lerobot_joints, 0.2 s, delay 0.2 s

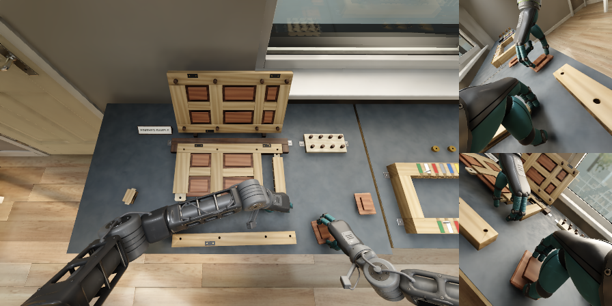R joints -30 95 -50 132 -47 -40 118, 202 -343 30, 3 1 -100, 97 23 3, 54, tips 15 14 125, 23 82 125, 6 83 125, -10 40 66. L joints 27 9 -75 92 41 -56 -22, 288 -169 17, 0 -1 -100, 2 100 -1, 49, tips 15 -15 124, 24 -78 126, 10 -80 125, -10 -40 66. Torso joints 427. Base. Head 0 69. Camera 214 0 785, 36 0 -93, 0 -100 0
{"right_j1.pos": -29.8, "right_j2.pos": 95.1, "right_j3.pos": -49.9, "right_j4.pos": 131.9, "right_j5.pos": -46.5, "right_j6.pos": -40.5, "right_j7.pos": 117.8, "right_grip.pos": 56, "right_thumb_x.pos": 15.2, "right_thumb_y.pos": 13.6, "right_thumb_z.pos": 124.5, "right_index_x.pos": 23.2, "right_index_y.pos": 82.3, "right_index_z.pos": 124.8, "right_middle_x.pos": 6.5, "right_middle_y.pos": 83.1, "right_middle_z.pos": 125.2, "right_ring_x.pos": -10.0, "right_ring_y.pos": 40.0, "right_ring_z.pos": 65.7, "left_j1.pos": 27.1, "left_j2.pos": 9.1, "left_j3.pos": -75.1, "left_j4.pos": 92.2, "left_j5.pos": 41.2, "left_j6.pos": -55.5, "left_j7.pos": -21.6, "left_grip.pos": 51, "left_thumb_x.pos": 15.4, "left_thumb_y.pos": -15.2, "left_thumb_z.pos": 124.2, "left_index_x.pos": 23.5, "left_index_y.pos": -78.2, "left_index_z.pos": 125.6, "left_middle_x.pos": 10.0, "left_middle_y.pos": -80.4, "left_middle_z.pos": 125.2, "left_ring_x.pos": -9.9, "left_ring_y.pos": -40.2, "left_ring_z.pos": 65.8, "t1.pos": 427.0, "forward.pos": 0.0, "left.pos": 0.0, "turn_left.pos": 0.0, "pan.pos": 0.0, "tilt.pos": 68.7}

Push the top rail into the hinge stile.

{"right_j1.pos": -29.6, "right_j2.pos": 94.6, "right_j3.pos": -49.4, "right_j4.pos": 131.4, "right_j5.pos": -45.2, "right_j6.pos": -39.5, "right_j7.pos": 116.8, "right_grip.pos": 58, "right_thumb_x.pos": 15.2, "right_thumb_y.pos": 12.6, "right_thumb_z.pos": 123.8, "right_index_x.pos": 24.2, "right_index_y.pos": 81.5, "right_index_z.pos": 125.8, "right_middle_x.pos": 6.8, "right_middle_y.pos": 84.4, "right_middle_z.pos": 126.5, "right_ring_x.pos": -9.9, "right_ring_y.pos": 40.0, "right_ring_z.pos": 65.8, "left_j1.pos": 29.3, "left_j2.pos": 8.4, "left_j3.pos": -73.4, "left_j4.pos": 88.9, "left_j5.pos": 43.6, "left_j6.pos": -55.1, "left_j7.pos": -23.9, "left_grip.pos": 49, "left_thumb_x.pos": 15.1, "left_thumb_y.pos": -14.5, "left_thumb_z.pos": 124.2, "left_index_x.pos": 23.5, "left_index_y.pos": -78.5, "left_index_z.pos": 125.6, "left_middle_x.pos": 4.9, "left_middle_y.pos": -77.1, "left_middle_z.pos": 125.3, "left_ring_x.pos": -10.2, "left_ring_y.pos": -40.5, "left_ring_z.pos": 65.7, "t1.pos": 426.6, "forward.pos": 0.0, "left.pos": 0.0, "turn_left.pos": 0.0, "pan.pos": 0.0, "tilt.pos": 68.7}
